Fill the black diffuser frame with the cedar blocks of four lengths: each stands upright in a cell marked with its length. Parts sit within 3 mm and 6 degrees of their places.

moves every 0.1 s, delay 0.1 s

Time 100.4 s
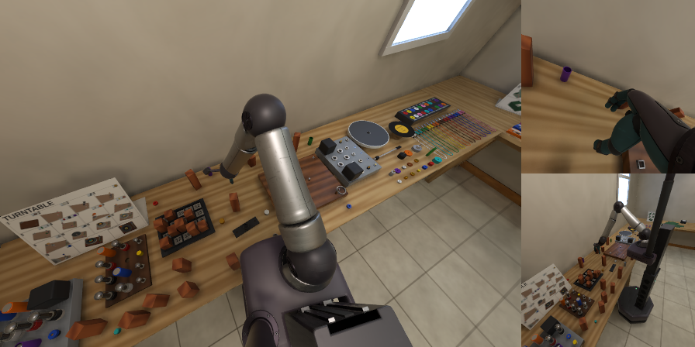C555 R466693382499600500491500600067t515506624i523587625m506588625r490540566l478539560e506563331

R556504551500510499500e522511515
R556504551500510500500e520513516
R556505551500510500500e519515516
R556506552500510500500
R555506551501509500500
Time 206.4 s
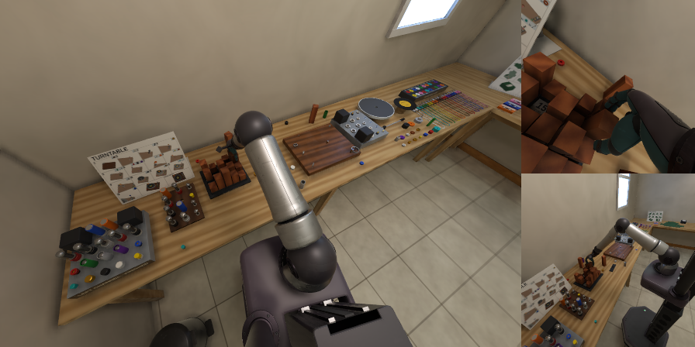C555 R463694419500600502453499588067t515505625i524588626m506588625r490541561l479539555e498579337

R501477498r500500502
R503461493r500500502l500500502
R507451485
R515454470499500500500l500500502
R521465456
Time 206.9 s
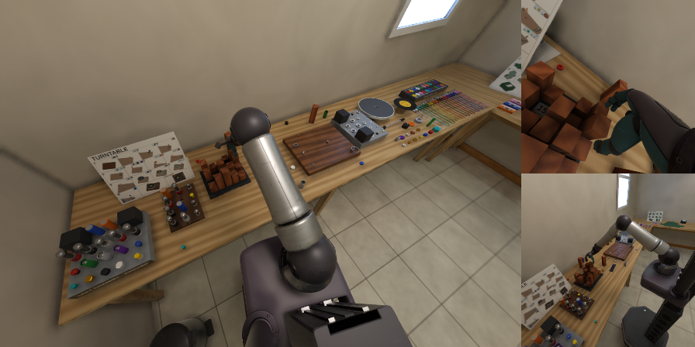C555 R463684417500600502453498588067t515506624i524588625m506588625r490541565l478539558e497571332

R522480453r500499501l501500501
R520490458499500500500
R513496472
hold
hold
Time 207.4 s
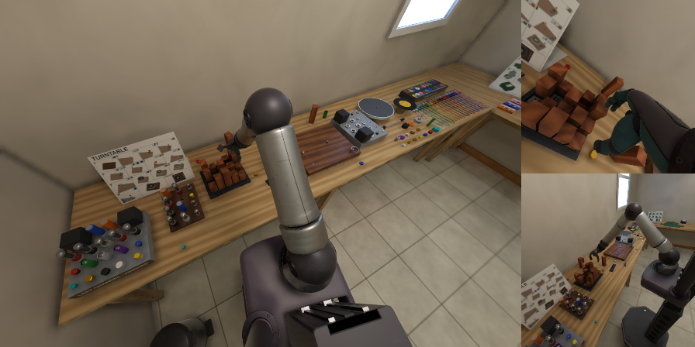C555 R470675402500600501454499589067t515506624i524588625m506588625r490540566l479539559e507557326

hold
hold
hold
B504496500
B510490500
B517483500
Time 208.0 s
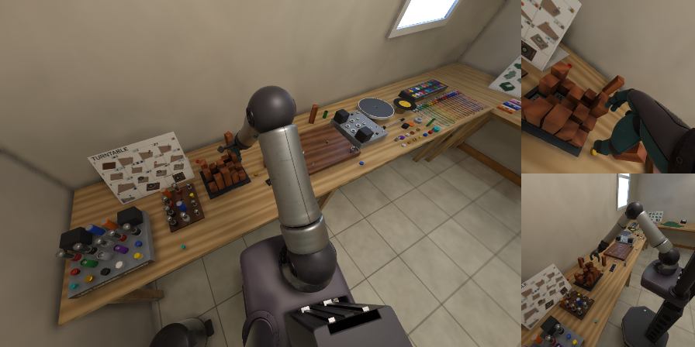C555 R471675401500600501453500589067t515506624i524588625m506588625r490540566l479539559e509556326

B523476500
B529469500
B534464500
B539460500
B542456499
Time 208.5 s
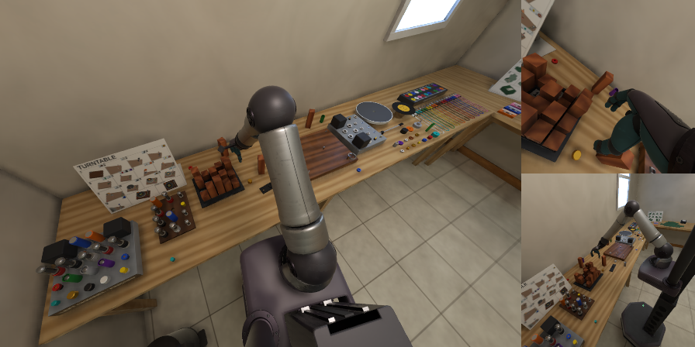C555 R471675402500600500453500589067t515506624i524588625m506588625r490540566l479539559e509556326

B545453499
B546452500
B547452500
B547452500
B545453500
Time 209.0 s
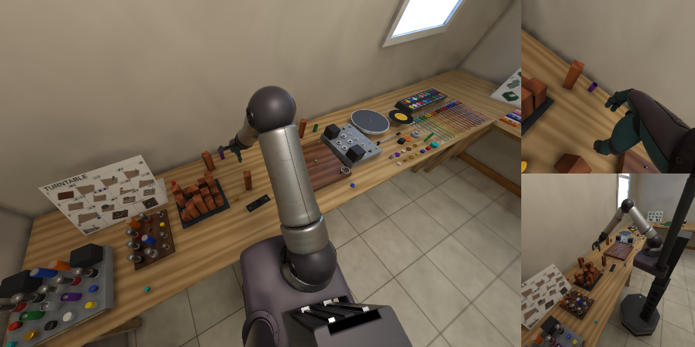C555 R471675401500600500453500589067t515506624i524588625m506588625r490540566l479539559e508556326

B543455500
B540458500
B536463500
B530468499
B525474499
